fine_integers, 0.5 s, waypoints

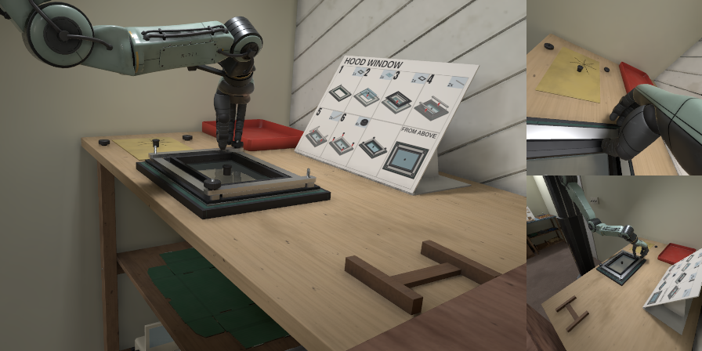R 682 153 63, -4 3 -100, 42 91 1, 40, tips 20 27 149, 27 86 150, 5 85 150, -15 90 146. Base. Camera 216 -881 283, 47 84 -26, 88 -48 5
68243,15274,6264,-6664,-30246,-298,3957,2026,2681,14868,2705,8569,15013,518,8527,14973,-1546,9021,14579,0,0,0

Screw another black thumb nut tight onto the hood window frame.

72091,14700,6003,-6851,-30550,-102,3966,1972,2643,14867,2694,8556,14995,504,8495,14949,-1632,8556,14547,-1,0,-9
